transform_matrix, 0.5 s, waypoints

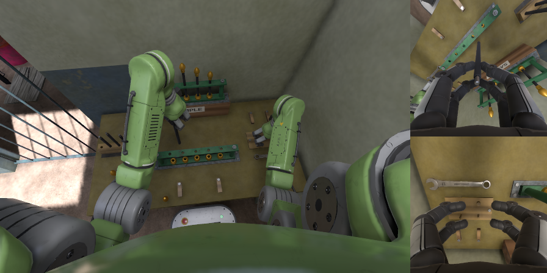R 407 -319 117, -1 0 -100, -3 100 0, 41, tips 19 -28 131, 18 29 131, -18 28 131, -18 -28 131. L 431 48 329, 11 -9 -99, 71 71 1, 5, tips 18 9 146, 18 -12 146, -18 -5 145, -18 5 145. Base. Camera 94 -8 885, 43 -5 -90, -11 -99 0
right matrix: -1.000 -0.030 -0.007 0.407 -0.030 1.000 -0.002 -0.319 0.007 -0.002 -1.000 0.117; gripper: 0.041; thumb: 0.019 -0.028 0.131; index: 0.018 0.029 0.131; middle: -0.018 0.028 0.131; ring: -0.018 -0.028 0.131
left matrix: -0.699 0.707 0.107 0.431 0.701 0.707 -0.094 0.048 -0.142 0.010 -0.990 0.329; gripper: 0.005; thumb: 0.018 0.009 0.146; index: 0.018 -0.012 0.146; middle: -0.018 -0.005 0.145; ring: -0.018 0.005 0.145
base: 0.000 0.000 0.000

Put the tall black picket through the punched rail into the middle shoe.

right matrix: -1.000 -0.030 -0.006 0.407 -0.030 1.000 -0.003 -0.319 0.006 -0.002 -1.000 0.117; ring: -0.018 -0.027 0.131
left matrix: -0.699 0.708 0.104 0.404 0.701 0.706 -0.101 -0.013 -0.145 0.002 -0.989 0.313; gripper: 0.000; thumb: 0.018 -0.009 0.137; index: 0.018 0.014 0.132; middle: -0.018 0.017 0.133; ring: -0.018 -0.016 0.133
